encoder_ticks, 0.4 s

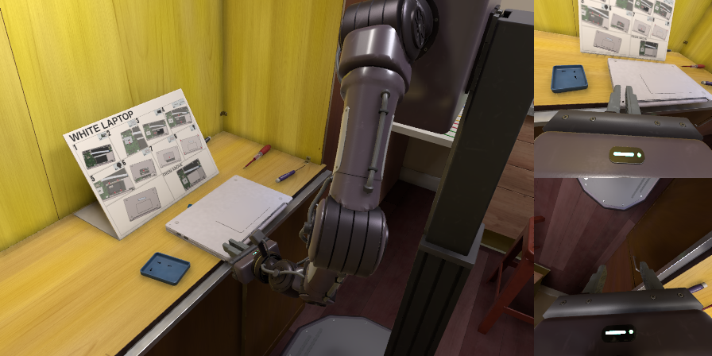R joints 0 62 -66 122 -32 -64 -26, 193 -225 816, 11 -13 -99, 74 67 0, 60. L joints -19 46 -58 85 51 18 -129, 336 232 822, 92 -29 -26, -27 -96 12, 8. Torso joints 863. Base. Camera -107 846 1501, 42 -73 -54, -85 -52 5
2051,2759,1297,3431,1687,1321,1747,60,1826,2574,1383,3012,2624,2255,584,8,863,0,0,2048

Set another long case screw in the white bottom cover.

2051,2759,1296,3432,1688,1321,1747,60,1814,2679,1498,3156,2402,2045,1023,9,863,0,0,2048
